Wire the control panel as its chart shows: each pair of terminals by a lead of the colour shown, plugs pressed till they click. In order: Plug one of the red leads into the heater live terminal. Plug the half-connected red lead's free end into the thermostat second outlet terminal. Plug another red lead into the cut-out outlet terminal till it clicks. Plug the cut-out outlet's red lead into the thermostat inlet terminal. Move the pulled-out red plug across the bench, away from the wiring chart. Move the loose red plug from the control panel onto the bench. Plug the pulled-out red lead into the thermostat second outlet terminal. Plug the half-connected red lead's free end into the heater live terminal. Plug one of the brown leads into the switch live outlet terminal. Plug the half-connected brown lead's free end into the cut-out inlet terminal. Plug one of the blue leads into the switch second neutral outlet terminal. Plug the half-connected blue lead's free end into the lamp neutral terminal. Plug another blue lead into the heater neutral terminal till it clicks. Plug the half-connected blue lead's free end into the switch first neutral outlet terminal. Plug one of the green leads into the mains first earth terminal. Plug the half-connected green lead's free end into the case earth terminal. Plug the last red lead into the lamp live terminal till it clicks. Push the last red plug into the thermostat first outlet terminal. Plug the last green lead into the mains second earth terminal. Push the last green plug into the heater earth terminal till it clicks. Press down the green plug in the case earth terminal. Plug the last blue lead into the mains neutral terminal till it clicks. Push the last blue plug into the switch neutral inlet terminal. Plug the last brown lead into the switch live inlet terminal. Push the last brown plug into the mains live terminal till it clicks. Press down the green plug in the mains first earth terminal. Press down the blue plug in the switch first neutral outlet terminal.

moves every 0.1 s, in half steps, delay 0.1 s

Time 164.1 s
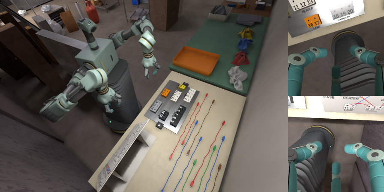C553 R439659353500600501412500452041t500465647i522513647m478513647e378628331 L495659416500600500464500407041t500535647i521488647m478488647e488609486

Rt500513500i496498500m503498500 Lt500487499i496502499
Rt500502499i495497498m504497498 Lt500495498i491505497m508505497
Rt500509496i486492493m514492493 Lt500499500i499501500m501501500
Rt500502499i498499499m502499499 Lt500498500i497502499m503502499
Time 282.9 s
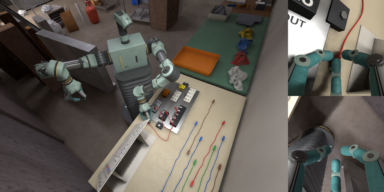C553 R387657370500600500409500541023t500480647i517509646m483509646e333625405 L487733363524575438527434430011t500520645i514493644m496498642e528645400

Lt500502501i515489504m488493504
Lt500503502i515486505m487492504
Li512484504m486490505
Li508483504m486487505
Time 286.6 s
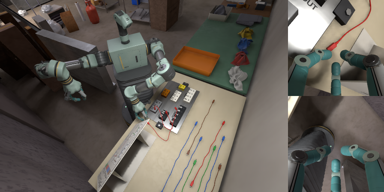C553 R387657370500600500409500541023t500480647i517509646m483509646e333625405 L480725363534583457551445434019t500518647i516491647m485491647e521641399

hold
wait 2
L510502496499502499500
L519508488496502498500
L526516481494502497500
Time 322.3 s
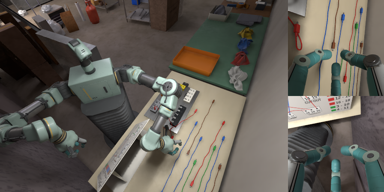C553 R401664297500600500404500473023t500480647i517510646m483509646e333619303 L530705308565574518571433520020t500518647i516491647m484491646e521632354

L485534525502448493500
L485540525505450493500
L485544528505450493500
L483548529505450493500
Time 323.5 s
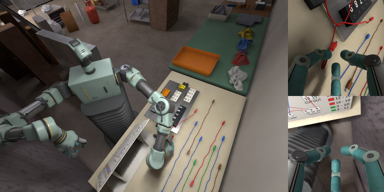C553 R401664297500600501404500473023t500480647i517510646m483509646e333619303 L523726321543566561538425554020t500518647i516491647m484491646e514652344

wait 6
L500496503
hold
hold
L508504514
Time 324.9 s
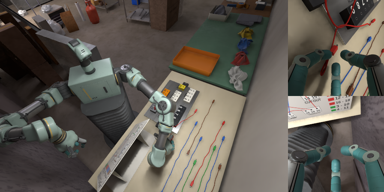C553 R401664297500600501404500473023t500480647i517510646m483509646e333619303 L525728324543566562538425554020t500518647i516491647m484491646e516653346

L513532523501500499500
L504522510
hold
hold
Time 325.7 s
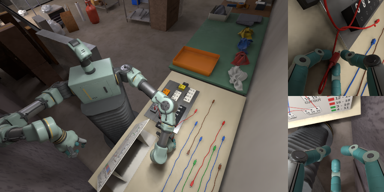C553 R401664297500600501404500473023t500480647i517510646m483509646e333619303 L528734328543565562537424554020t500518647i516491647m484491646e519657349

hold
Lt500497500i486508493m499500500
Li484509491m511507497
Li484508491m514508493
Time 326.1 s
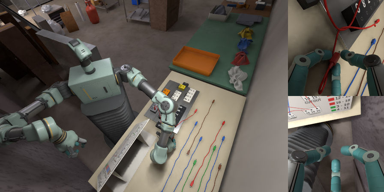C553 R401664297500600500404500473023t500480647i517510646m483509646e333619303 L528734328543565562537424554018t500518647i513493646m484491646e519657349

Li485507489
Li484504489
Lt500496498i485504488
Lt500494497i492502495
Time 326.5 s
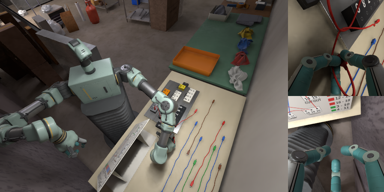C553 R401664297500600501404500473023t500480647i517510646m483509646e333619303 L528734328543565562537424554005t500517648i497504635m493494643e519657349

Lt500496498i499498502
Lt500501500i504498505
Li504497505
Lt500503501
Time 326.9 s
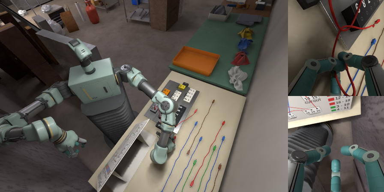C553 R401664297500600500404500473023t500480647i517510646m483509646e333619303 L528734328543565562537424554004t500513645i491505631m496496642e519657349

Li504497504
Lt500500501
hold
hold
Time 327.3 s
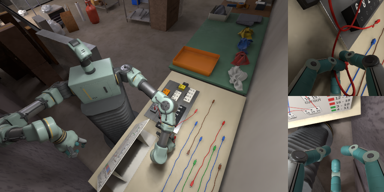C553 R401664297500600500404500473023t500480647i517510646m483509646e333619303 L528734328543565562537424554005t500515646i492505632m496496642e519657349

hold
hold
Lt500501500
Lt500508500i510494510m487494505
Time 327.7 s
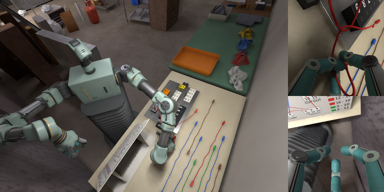C553 R401664297500600501404500473023t500480647i517510646m483509646e333619303 L528734328543565562537424554004t500515647i492505632m496496642e519657349

Li514492511
Li513492510m487494504
Li511493505m493497501
Li511493504m494497501
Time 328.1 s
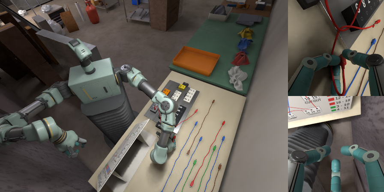C553 R401664297500600500404500473023t500480647i517510646m483509646e333619303 L528734328543565562537424554013t500522647i503499641m485491646e519657349

Li511493503m492496501
Li511493503m491494502
Lm491493502
Li505497501m494492503
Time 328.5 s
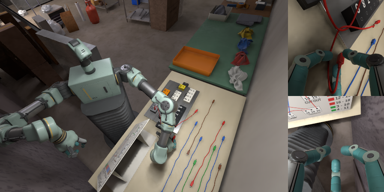C553 R401664297500600500404500473023t500480647i517510646m483509646e333619303 L528734328543565562537424554026t500523647i515491646m479490646e519657349

Lm497492503
Li503499501m500492503
Lm503492503
Li501500500m505491502
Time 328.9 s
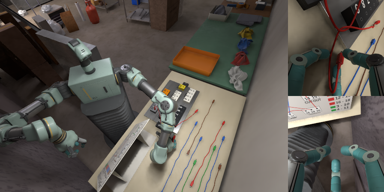C553 R401664297500600500404500473023t500480647i517510646m483509646e333619303 L528734328543565562537424554031t500523647i520489646m478489647e519657349

Lm506491501
Li499500500m506491499
Lm506490497
Lm503489497
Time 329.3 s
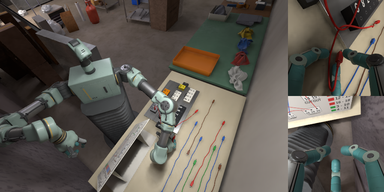C553 R401664297500600501404500473023t500480647i517510646m483509646e333619303 L528734328544565562537424554028t500523647i520489647m483489647e519657349

Lm498491498
Li500499500m493494500
L496492501t500495500i496502500m497504503
L494480497m496503504
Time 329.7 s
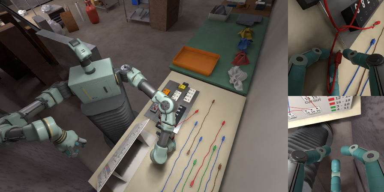C553 R401664297500600500404500473023t500480647i517510646m483509646e333619303 L528734328543565562537424554028t500523647i519489647m485486643e519657349

L488466487
L480460472499500501500m503503501
L473460465
L472468466
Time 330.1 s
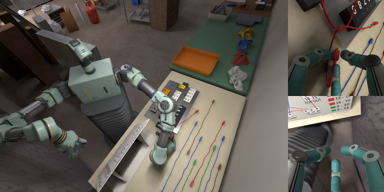C553 R401664297500600501404500473023t500480647i517510646m483509646e333619303 L526729325543566562538425554022t500518647i516491647m482489647e517653347

L478476474m501501499
hold
hold
hold
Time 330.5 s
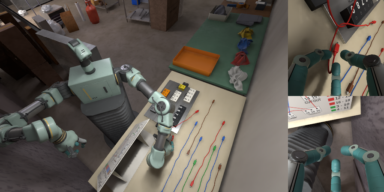C553 R401664297500600501404500473023t500480647i517510646m483509646e333619303 L523726321543566562538425554020t500518647i516491647m484491646e514652344

hold
hold
hold
hold
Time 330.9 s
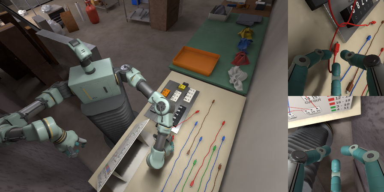C553 R401664297500600500404500473023t500480647i517510646m483509646e333619303 L523726321543566562538425554020t500518647i516491647m484491646e514652344

hold
hold
hold
hold
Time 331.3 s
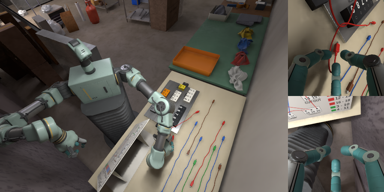C553 R401664297500600501404500473023t500480647i517510646m483509646e333619303 L523726321543566562538425554020t500518647i516491647m484491646e514652344

hold
hold
hold
hold
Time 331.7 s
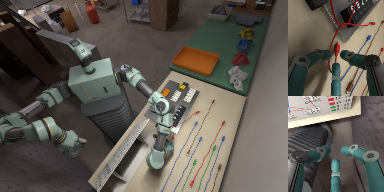C553 R401664297500600501404500473023t500480647i517510646m483509646e333619303 L523726321543566562538425554020t500518647i516491647m484491646e514652344

hold
hold
hold
hold
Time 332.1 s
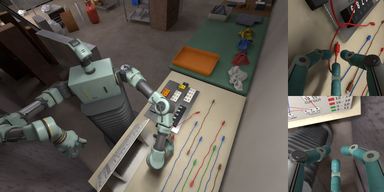C553 R401664297500600501404500473023t500480647i517510646m483509646e333619303 L523726321543566562538425554020t500518647i516491647m484491646e514652344

hold
L508498512496488501500m501500500
L520500522493474504500
L531502531488462505500
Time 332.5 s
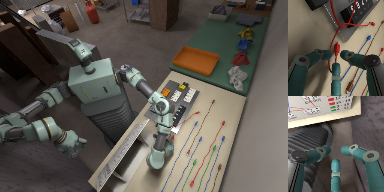C553 R401664297500600501404500473023t500480647i517510646m483509646e333619303 L523726321541567562537425556020t500518647i516491647m484491646e515652346

L537504534487456507500
L537506534486454505500
L535510533486454505500
L526516525490466504500
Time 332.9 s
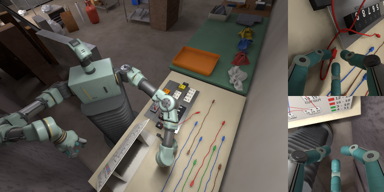C553 R401664297500600500404500473023t500480647i517510646m483509646e333619303 L528728326524572565525431568020t500518647i516491647m485491646e523654353

L516520518
L510520507
L508516503
L508518500
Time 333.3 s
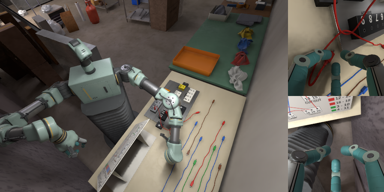C553 R401664297500600500404500473023t500480647i517510646m483509646e333619303 L531731329515575565517433573020t500518647i516491647m485491646e525657355

L508520500
L506516500
hold
hold
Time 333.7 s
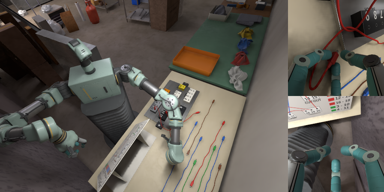C553 R401664297500600501404500473023t500480647i517510646m483509646e333619303 L533734328515575565517433573020t500518647i516491647m485491646e524659354

Li499499500
hold
Lm499499501
hold
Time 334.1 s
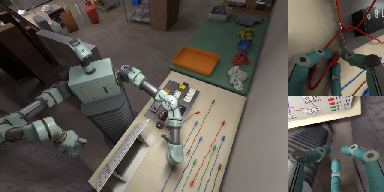C553 R401664297500600500404500473023t500480647i517510646m483509646e333619303 L533734328515575565517433573019t500518647i516492646m485492646e524659354

L500498503i499498500
L506498503
L510498502
L513498502
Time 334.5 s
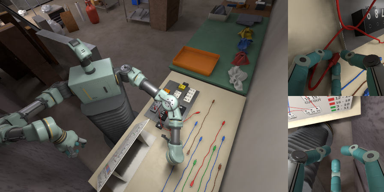C553 R401664297500600500404500473023t500480647i517510646m483509646e333619303 L533734328515575565517433573018t500518647i515492646m485492646e524659354

L511498500i499498501
Lm498498501
hold
Li500497500
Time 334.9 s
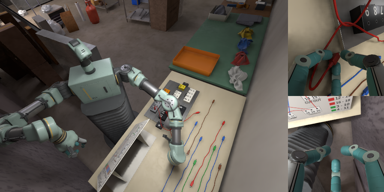C553 R401664297500600500404500473023t500480647i517510646m483509646e333619303 L535734328515575565517433573018t500518647i515492647m485492646e524660354

hold
hold
Lt500497499i485508492m515508492
Lt500497500i484509491m516509491
Lt500498500m514508492
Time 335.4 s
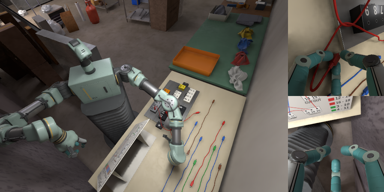C553 R401664297500600500404500473023t500480647i517510646m483509646e333619303 L535734328515575565517433572012t500517647i512494645m488495645e523660354

Li488503494m512502494
Lt500498499i488501494m512500494
hold
Lt500497498
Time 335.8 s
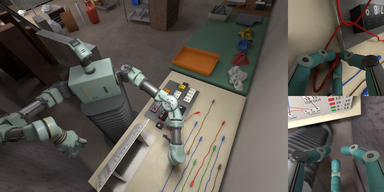C553 R401664297500600500404500473023t500480647i517510646m483509646e333619303 L535734328515575565517433573010t500516647i511496644m488497644e524660354

Lm512501494
Lt500497499
hold
hold
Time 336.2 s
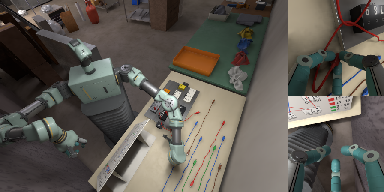C553 R401664297500600500404500473023t500480647i517510646m483509646e333619303 L535734328515575565517433573010t500515646i511496644m488496644e524660354

Lt500501501i484507490m516506490
hold
Lt500501501
Li484504491m516503491
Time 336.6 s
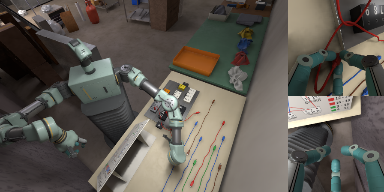C553 R401664297500600500404500473023t500480647i517510646m483509646e333619303 L535734328515575565517433573010t500517648i511498643m488499643e524660354

Lt500498498
Lt500497497
Lt500495497
hold
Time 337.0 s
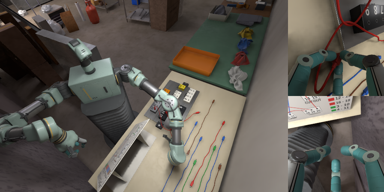C553 R401664297500600500404500473023t500480647i517510646m483509646e333619303 L535734328515575565517433573010t500517646i511498643m488499643e524660354

hold
L489486502501508499500
L477476499506518497500
L462468491510530496500
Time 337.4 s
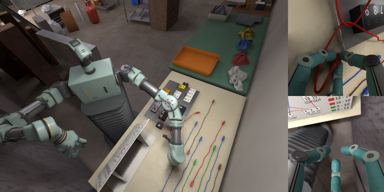C553 R401664297500600501404500473023t500480647i517510646m483509646e333619303 L535734328517574565518433572010t500516646i511498643m488498643e524659354

L451466482512538495500
L446468474512542495500
L448470469513542493500
L453476473512536495500
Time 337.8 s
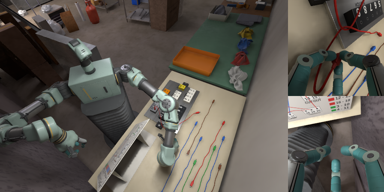C553 R401664297500600501404500473023t500480647i517510646m483509646e333619303 L527729324534569564532428562010t500516646i511498643m488498643e518654348

L464480479509528495500
L477486486
L487492495
hold
